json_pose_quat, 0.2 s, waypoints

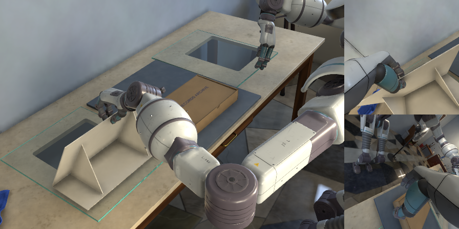R 573 -244 211, 25 10 -96, -55 83 -6, 80, tips 21 8 153, 30 108 155, 6 108 154. L 744 502 261, 35 1 -94, -94 -2 -35, 2, tips 22 -48 152, 31 -70 154, 6 -71 154. Base. Camera -171 1246 1102, 53 -62 -59, -78 -63 -4
{"right": {"position": [0.573, -0.244, 0.211], "rotation": [0.135, -0.292, 0.947, 0.009], "gripper": 0.080, "thumb": [0.021, 0.008, 0.153], "index": [0.030, 0.108, 0.155], "middle": [0.006, 0.108, 0.154]}, "left": {"position": [0.744, 0.502, 0.261], "rotation": [0.126, -0.704, 0.688, -0.124], "gripper": 0.002, "thumb": [0.022, -0.048, 0.152], "index": [0.031, -0.070, 0.154], "middle": [0.006, -0.071, 0.154]}, "base": [0.000, 0.000, 0.000]}

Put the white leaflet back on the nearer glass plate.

{"right": {"position": [0.572, -0.244, 0.210], "thumb": [0.021, 0.007, 0.153]}, "left": {"position": [0.740, 0.502, 0.268], "gripper": 0.008, "thumb": [0.022, -0.044, 0.152], "index": [0.031, -0.075, 0.154], "middle": [0.006, -0.076, 0.154]}}
